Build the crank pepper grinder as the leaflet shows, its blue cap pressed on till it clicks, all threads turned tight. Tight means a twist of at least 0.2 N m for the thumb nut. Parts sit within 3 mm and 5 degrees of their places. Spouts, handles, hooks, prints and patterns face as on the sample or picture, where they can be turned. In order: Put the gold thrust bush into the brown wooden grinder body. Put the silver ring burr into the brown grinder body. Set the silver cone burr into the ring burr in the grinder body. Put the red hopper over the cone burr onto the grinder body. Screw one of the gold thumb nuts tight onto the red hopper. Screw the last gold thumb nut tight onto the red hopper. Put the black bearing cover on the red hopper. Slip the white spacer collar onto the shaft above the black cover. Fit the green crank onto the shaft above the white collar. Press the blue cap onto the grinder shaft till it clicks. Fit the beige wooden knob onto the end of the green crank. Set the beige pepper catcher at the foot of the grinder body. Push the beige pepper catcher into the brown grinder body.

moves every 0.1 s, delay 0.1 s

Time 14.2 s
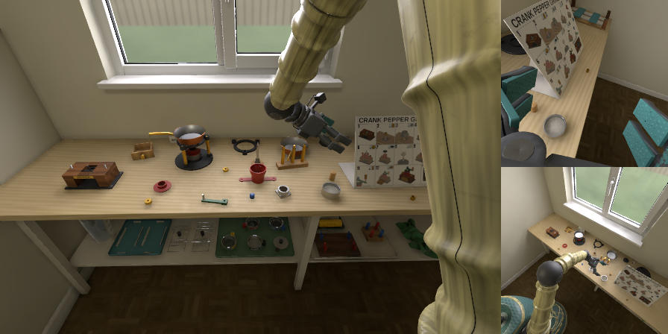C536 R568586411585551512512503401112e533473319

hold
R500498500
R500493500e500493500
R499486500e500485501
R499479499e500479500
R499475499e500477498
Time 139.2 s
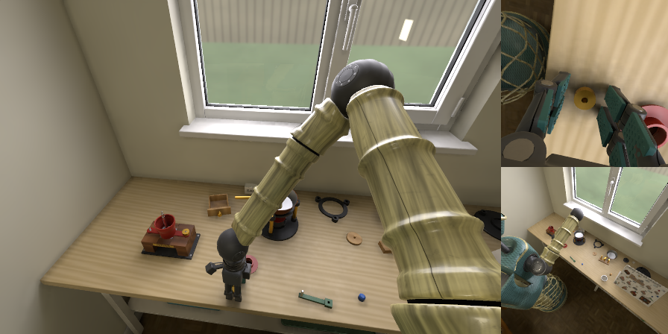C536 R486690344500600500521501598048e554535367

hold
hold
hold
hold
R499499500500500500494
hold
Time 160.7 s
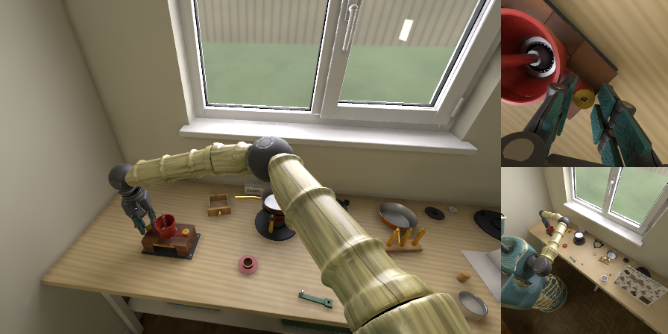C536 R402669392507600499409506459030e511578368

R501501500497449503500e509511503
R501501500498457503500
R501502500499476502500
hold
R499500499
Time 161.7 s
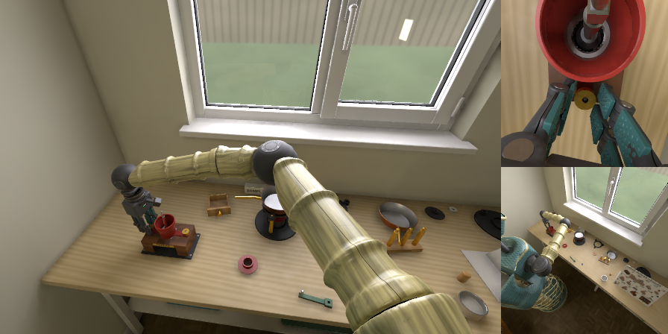C536 R402670392504600499464501407024e514582368

hold
R500499500500502500500
R500499500501517500500
R500499500502537500500
R500499500502548499500e500500499
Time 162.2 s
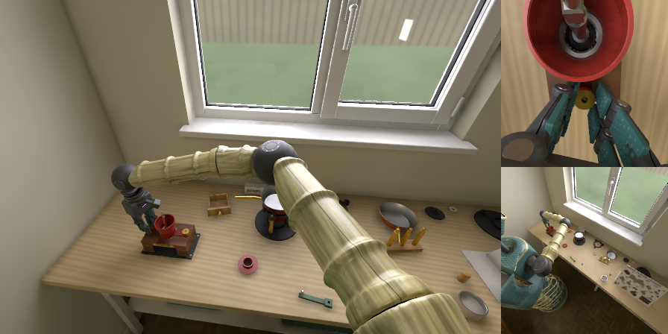C536 R402670392503600499448501415022e514581368

R500499500502551499500
R500499500502551499500
R500499500503551499500
R500499500503551499500
R500499500502551499500
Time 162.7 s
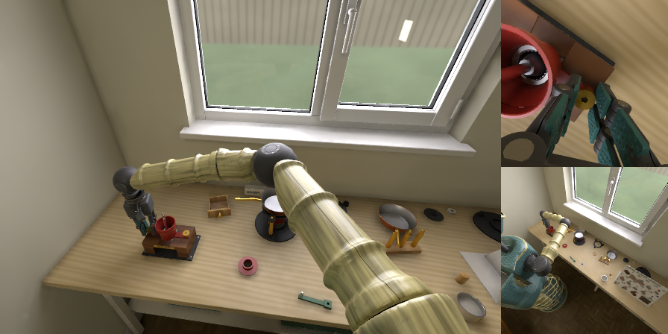C536 R402672392503600500400503493022e514583368

R500499500502551499500
R500499500502551499500
R500499500502551499500
R500499500502551500500
R500499500503550500500
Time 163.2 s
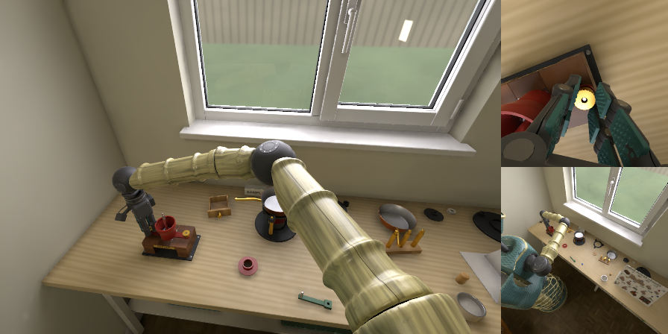C536 R402672392504600499437503577022e513582368

R500499500503550500500
R500499500502551500500
R500499500502551499500
R500499500503551499500
R500499500503551499500
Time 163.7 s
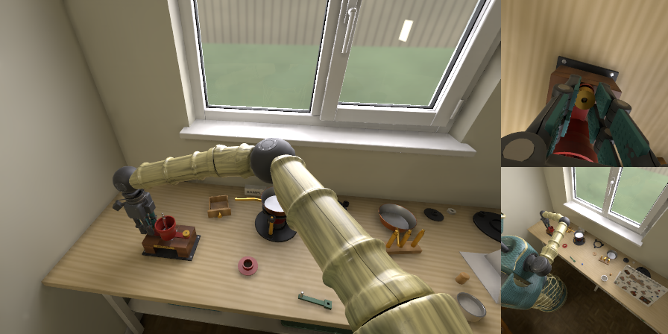C536 R402672392504600498526501597022e512580368

R500499500503552499500
R500499500503553499500
R500499500503553499500e480455490
R500499500503553499500
R500499500503556498500
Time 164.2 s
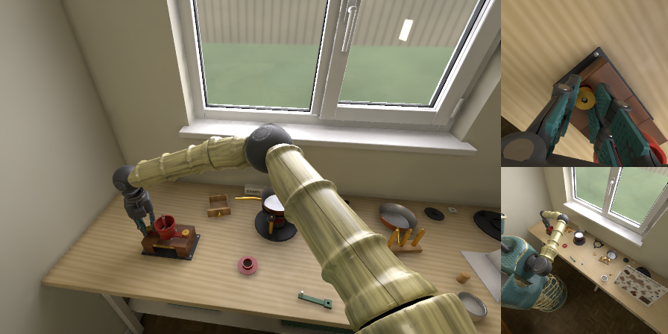C536 R402670392502600499594498535022e509569367

R500499500502555498500
R500499500502553499500
R500499500502553499500
R500499500503554498500
R500499500503554499500e487480491
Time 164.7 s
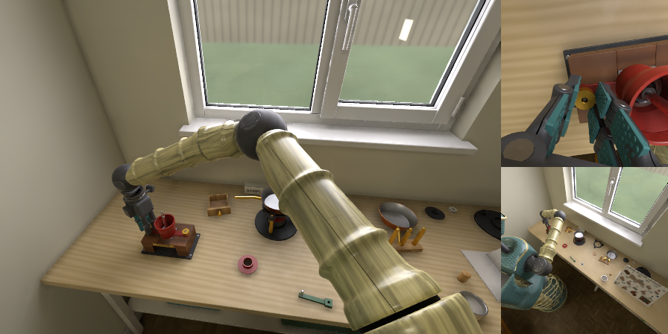C536 R402670392503600499578497438022e504559364

R500499500502553499500e483477488
R500499500502553499500
R500499500502538499500
R500499500502516499500
hold
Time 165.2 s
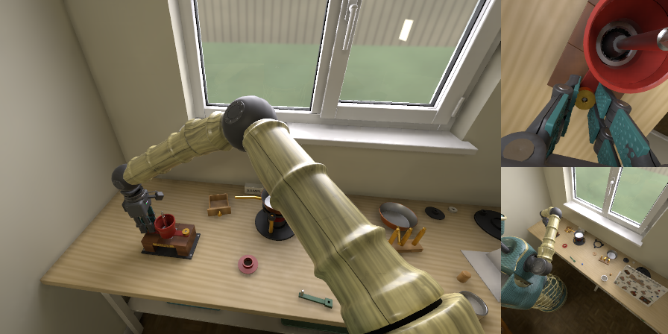C536 R402670392504600499507499400022e498551359

R500499500501500500500
R500499500501500500510
R500499500501500500508
hold
hold
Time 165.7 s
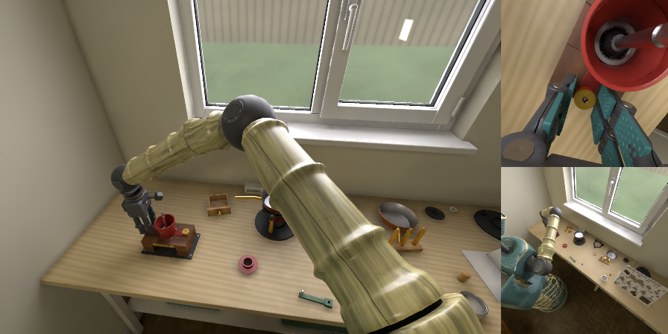C536 R402670392504600500506499400030e497550359

hold
R500499500499484499500
R500498500498463497500
R500498500497451498500
R500500499496447499500
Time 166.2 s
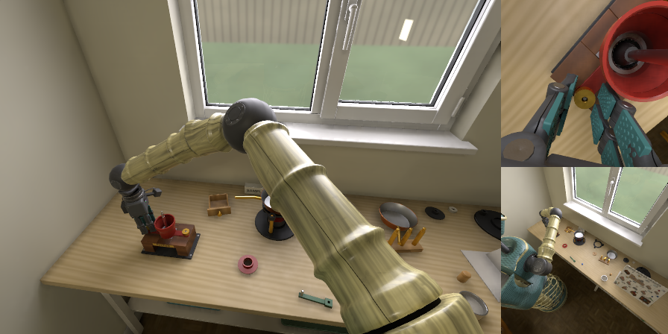C536 R402669392506600500540497409030e498552360

R500500500496447500500
R501500501497447500500
R501500500497447501500e512517508
R500500500496447501500
R500500500496447500500
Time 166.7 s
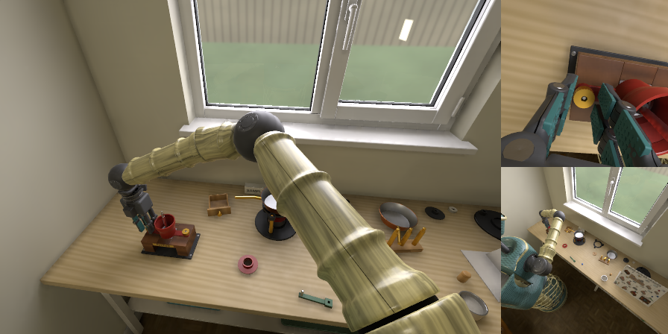C536 R402669392507600499598493484030e503560363

R500500500497447500500
R499500499497447501500
R500500500496447501500
R501500500496447500500
R501501500497447500500
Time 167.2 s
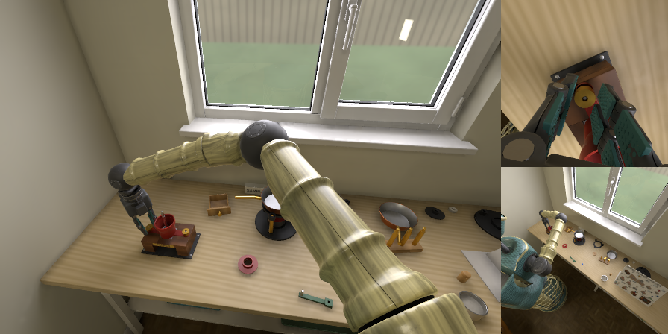C536 R402669392507600499567496574030e506567365

R499499500496447500500
R500500500496448500500
R500500499496449501500
R500500499497449501500
R500500500497449500500
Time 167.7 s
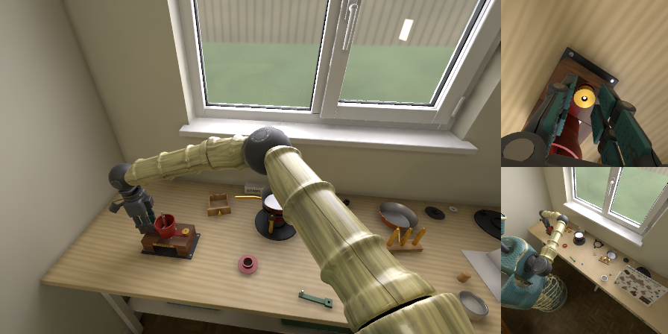C536 R402669392507600499476503597030e508572366

R500500500497450500500
R500500500497450500500
R501500501496449500500
R500500500496449501500
R500500500496450501500
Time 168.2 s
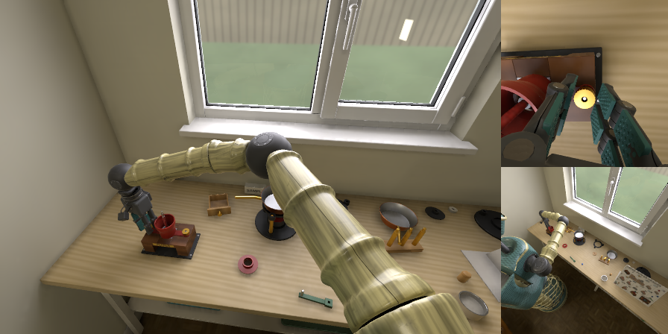C536 R402669392507600499407507537030e509575367

R500500499497450500500
R500500500497449500500
R500500500497449500500
R500500500497449500500
R501500500497449502500
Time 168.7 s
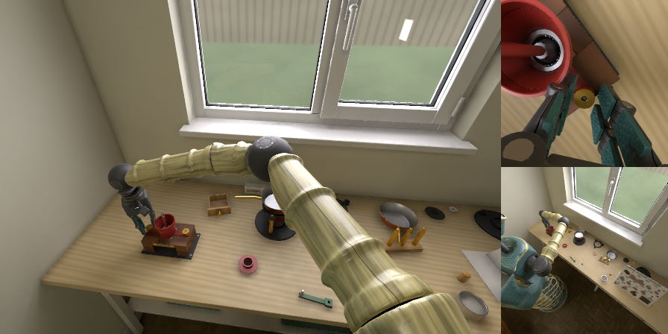C536 R402669392507600500416506446030e511578368

R501501500497450503500e510511503
R501501500498463503500
R500501499499483501500
R499500500500496500500
hold
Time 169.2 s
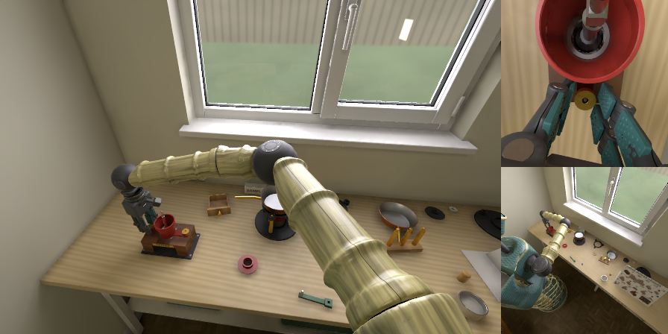C536 R402670392504600499463501407030e514581368

R500500500500500500482
hold
hold
hold
hold
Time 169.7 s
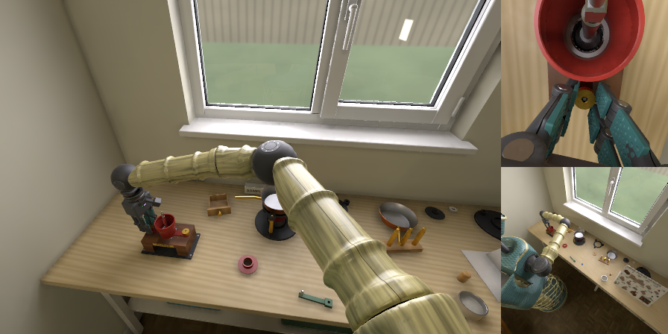C536 R402670392504600499463501407023e513582368

R501499500501513500500
R501499500502534500500
R500499500502547500500
R500499500502551499500
R500499500502551499500
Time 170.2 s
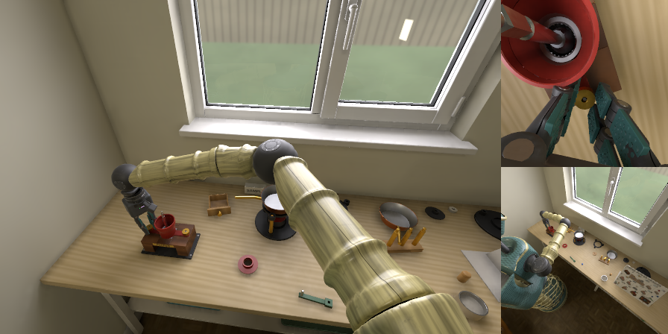C536 R402670392503600499422502437022e514581368

R500499500502551499500
R500499500502551499500
R500499500502551499500
R500499500502551499500e498497500
R500499500502551499500
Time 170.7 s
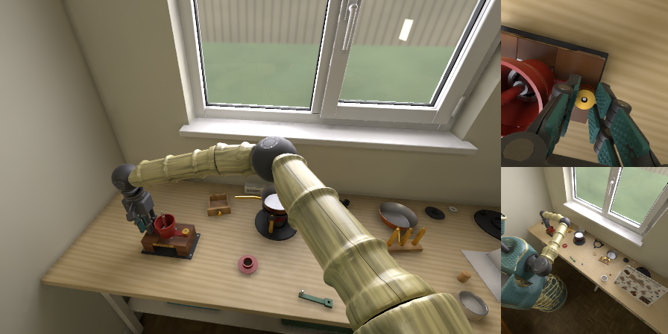C536 R402670392503600499404503527022e513579368

R500499500502551499500
R500499500503551499500
R500499500503550500500
R500499500502550500500e497484498
R500499500502551500500e489473496
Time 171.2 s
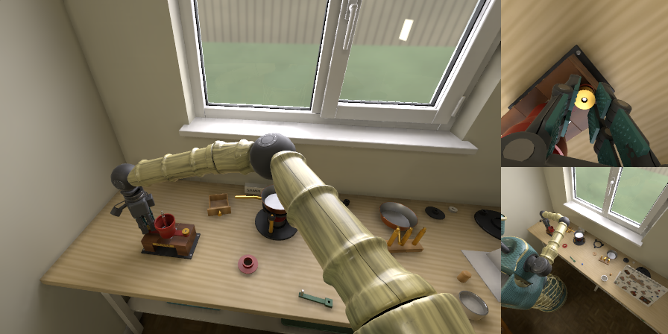C536 R402669392504600499466502594022e512576368

R500499500503551499500
R500499500503551499500
R500499500503551499500e495485496
R501499500503552499500
R500499500503553499500
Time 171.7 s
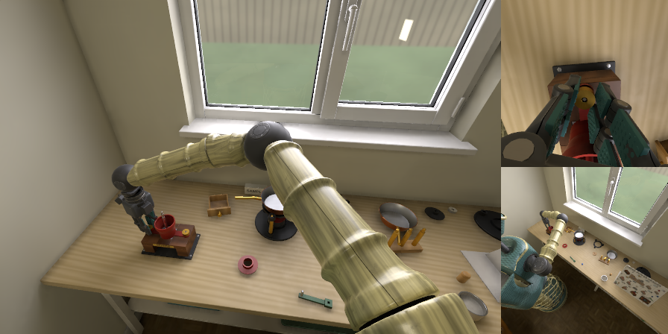C536 R402670392503600499557499582022e508568366

R500499500503553499500
R500499500503553499500
R500499500502553499500
R500499500502554499500
R500499500502554499500
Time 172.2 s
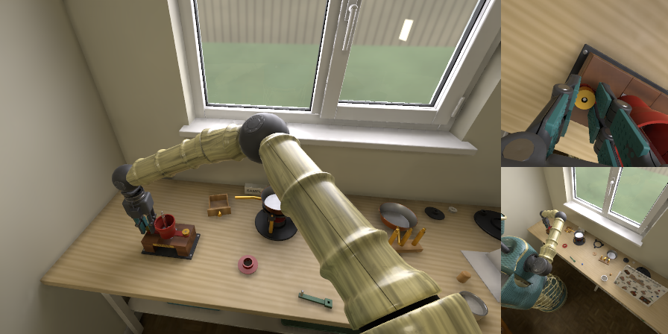C536 R402670392503600499600497497022e506562365

R500499500502553499500
R500499500502553499500
R500499500503553499500e487482491
R500499500503553499500
R500499500502553499500
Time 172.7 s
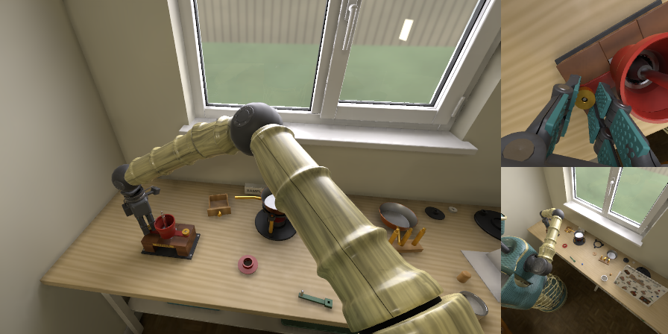C536 R402670392503600499552498414022e501555362

R500499500502542499500e486482489
R500499500502521499500
hold
hold
hold
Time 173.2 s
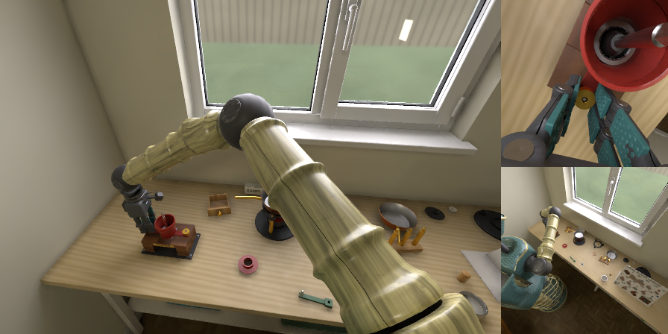C536 R402670392504600499506499400022e497549358

hold
R500499500501500500510
R500499500501500500508
hold
hold
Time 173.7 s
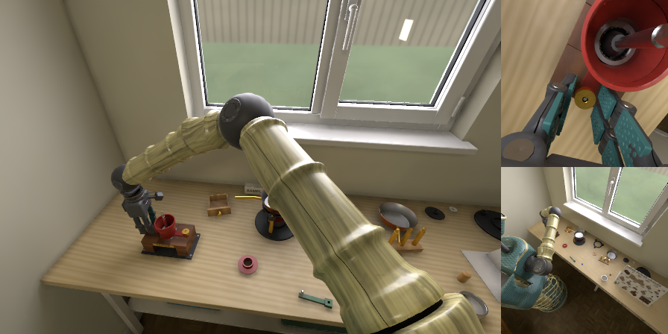C536 R402670392504600500506500400030e496549358

R500500499499488499500e505508504
R500499499498467498500e515526513
R501498501497453498500
R501499501497449499500
R499499500497448500500
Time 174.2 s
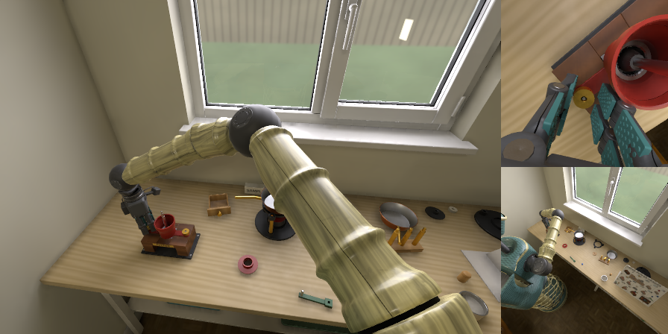C536 R402669392506600499554496416030e500556361

R501500501497447500500
R501501501496447500500
R501501500496448500500
R499499499497448501500
R499500499497448501500
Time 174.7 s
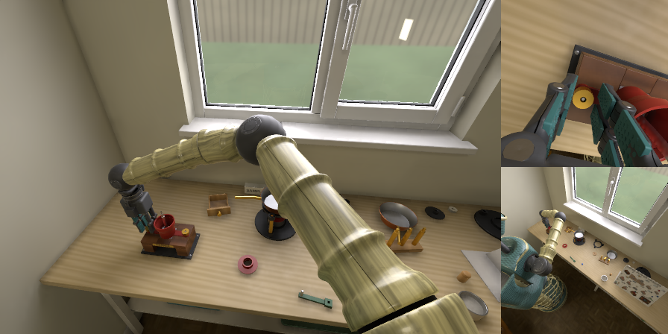C536 R402669392507600499600493498030e504563364

R500500500497448500500
R501500500496448500500
R501500500496448500500
R501500501496448501500
R500499500496448501500
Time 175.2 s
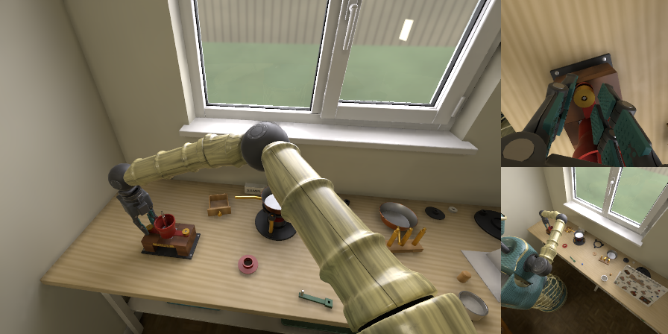C536 R402669392507600499557496582030e507568366

R500500500497448500500
R499500499497447500500
R500500499497447500500
R500500500496448501500
R500500500496448501500
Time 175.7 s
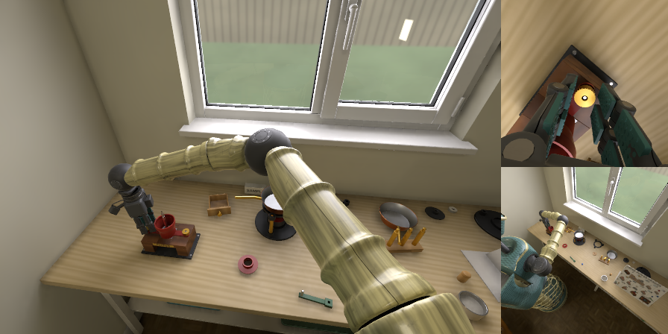C536 R402669392507600500464503593030e509573367

R500500500496448500500
R501500501497448500500
R501500501497448500500
R501500500497448500500
R500500499496447501500
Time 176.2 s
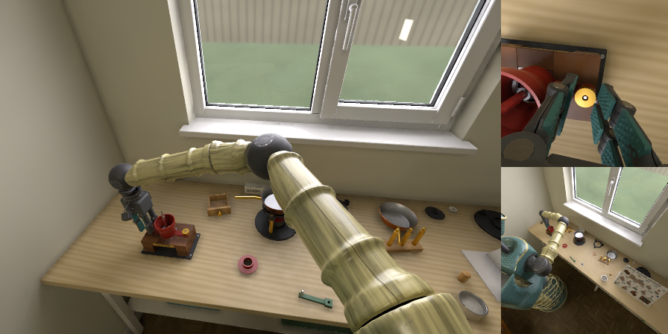C536 R402669392507600500403507523030e510576367

R500501499497447502500
R500502500498453503500
R501501501499472502500
R502500502500490501500
R501500501
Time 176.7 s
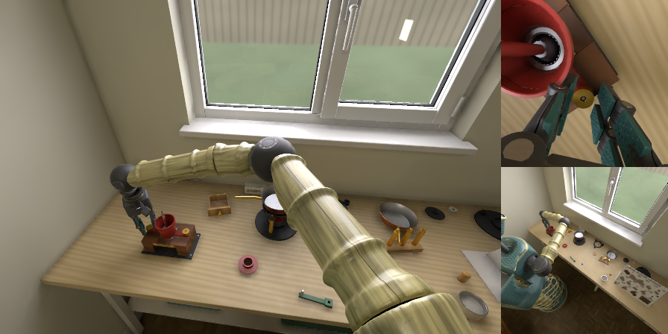C536 R402669392504600500413504451030e512579368

hold
R501500500500500500482
hold
hold
hold
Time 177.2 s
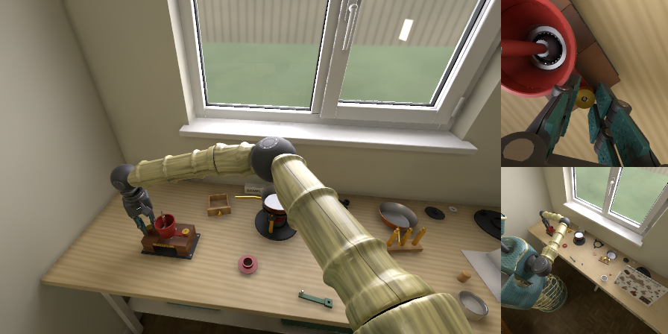C536 R402670392504600500414503450022e513579368

R501500500500506500500
R501500500501524500500
R501500500501542500500
R501500500502550500500
R500500500502551500500
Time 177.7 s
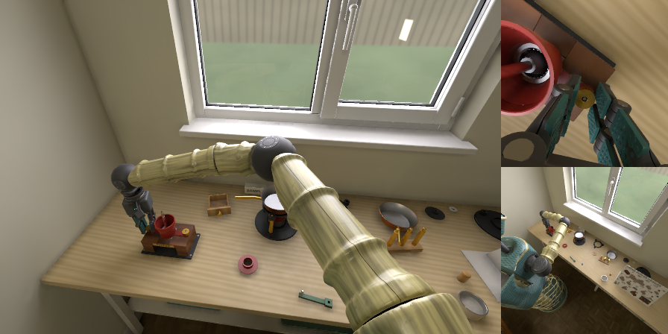C536 R402670392504600499401503490022e513578368

R500500500502551499500e494483497
R500500500502551499500
R500500500503551499500
R500500500503551499500
R501500500502551499500
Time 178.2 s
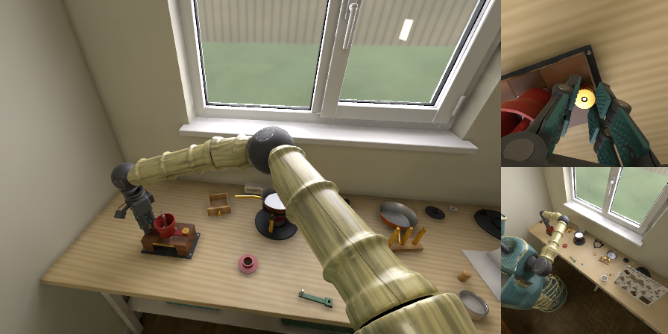C536 R402669392503600499434503575022e511572367

R501500500502551500500
R501500500503551499500
R500500500503552499500
R500500500503550499500
R500500500503542500500
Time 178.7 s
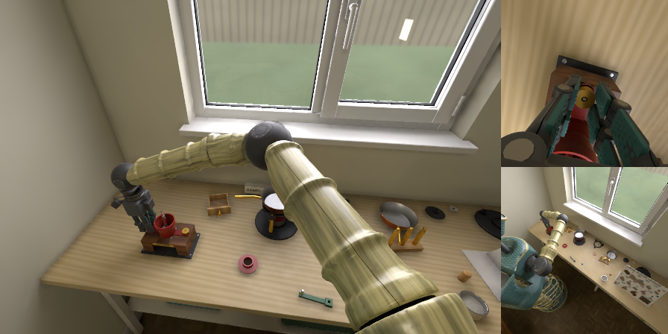C536 R402669392504600499523500597022e509568367

R500499500502533500500
R500499500502529499500
R500499500502527499500
R500499500502520499500
R500500500500500500500
